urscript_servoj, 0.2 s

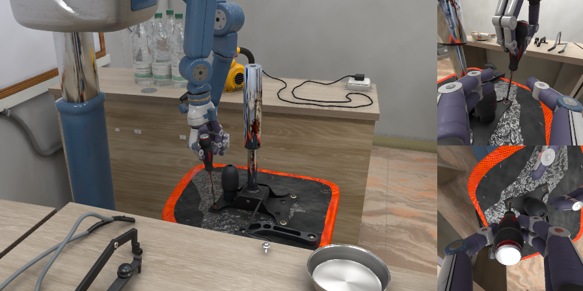R joints 111 -15 116 150 -14 153, 417 -158 828, 8 6 -99, 32 94 8, 25, tips 0 -24 145, 12 18 146, -12 18 146. L joints 65 -12 81 127 -88 -107, 392 -70 791, 40 -91 -13, -91 -41 0, 50, tips 0 34 145, 12 -33 147, -12 -33 147. Torso joints 839. Camera 831 -1193 1364, -31 85 -42, 94 34 -2
servoj([1.9404, -0.2601, 2.0284, 2.6180, -0.2464, 2.6633]) # right
rq_move(204) # right
set_thumb([0.000, -0.024, 0.145]) # right
set_index([0.012, 0.018, 0.146]) # right
set_middle([-0.012, 0.018, 0.146]) # right
servoj([1.1350, -0.2087, 1.4204, 2.2168, -1.5372, -1.8659]) # left
rq_move(154) # left
set_thumb([0.000, 0.034, 0.145]) # left
set_index([0.012, -0.033, 0.147]) # left
set_middle([-0.012, -0.033, 0.147]) # left
set_torso([0.839])

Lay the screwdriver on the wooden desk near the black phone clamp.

servoj([1.9315, -0.2534, 2.0227, 2.6298, -0.2490, 2.8343]) # right
rq_move(234) # right
set_thumb([0.000, 0.000, 0.135]) # right
set_index([0.012, 0.000, 0.139]) # right
set_middle([-0.012, -0.001, 0.138]) # right
